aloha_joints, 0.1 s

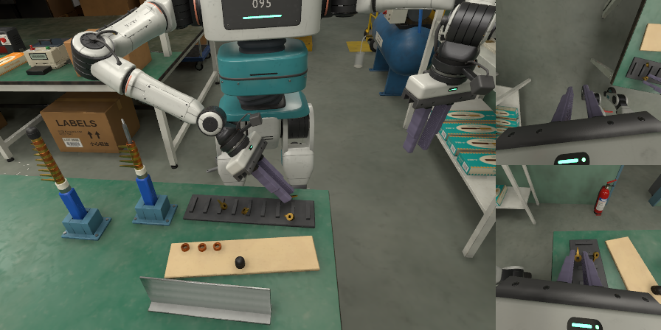R joints 84 31 -117 105 -123 20 24, 454 37 43, 24 65 -72, 94 -35 0, 18. L joints 96 58 -93 95 -82 95 -131, 457 324 177, -10 -3 -99, 21 -98 0, 26. Torso joints 364. Base. Camera 1028 -31 590, -79 -3 -62, 1 100 -6
[1.670, 1.011, -1.623, 1.651, -1.433, 1.666, -2.286, 0.20, 1.473, 0.545, -2.048, 1.841, -2.145, 0.344, 0.426, 0.14, 0.364, 0.000, 0.000, 0.000]

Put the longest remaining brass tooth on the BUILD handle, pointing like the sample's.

[1.669, 1.011, -1.623, 1.651, -1.434, 1.665, -2.286, 0.20, 1.517, 0.606, -1.969, 1.947, -2.159, 0.488, 0.531, 0.13, 0.364, 0.000, 0.000, 0.000]
